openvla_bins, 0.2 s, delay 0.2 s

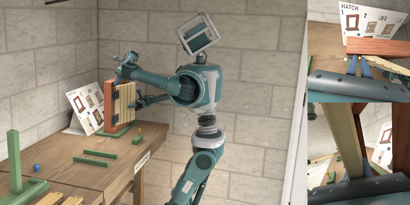R -174 25 2420, -62 17 -77, -79 -19 59, 22. L -229 -121 2248, -50 72 47, 47 -23 85, 13. Base. Camera 804, 4 -97 -25

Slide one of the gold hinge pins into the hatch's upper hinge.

128 128 128 128 128 128 0 128 139 131 128 128 128 17 128 128 128
